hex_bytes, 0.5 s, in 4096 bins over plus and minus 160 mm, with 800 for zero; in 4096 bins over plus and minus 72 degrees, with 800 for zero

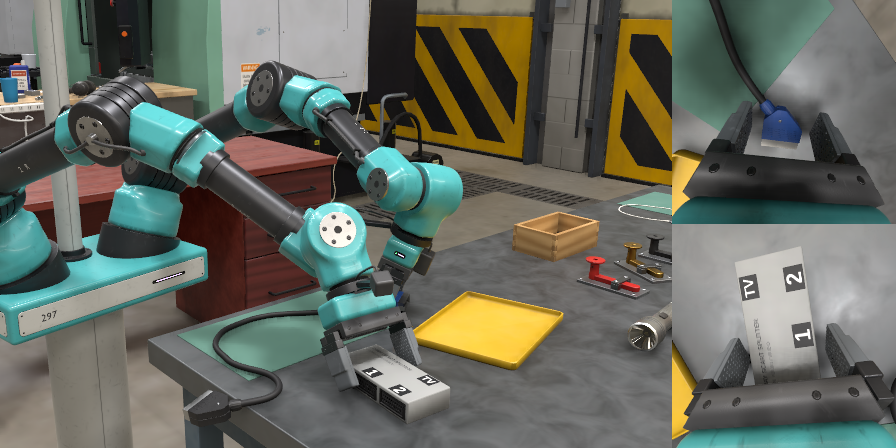R 60 463 906, 33 82 -47, -82 0 -57, 94. L 89 459 1181, -33 94 10, 30 0 96, 72. Camera 487, 0 28 96, 100 -1 0

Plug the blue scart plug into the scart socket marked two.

7FB80780E8008008006CF7FE801805800800800A8D
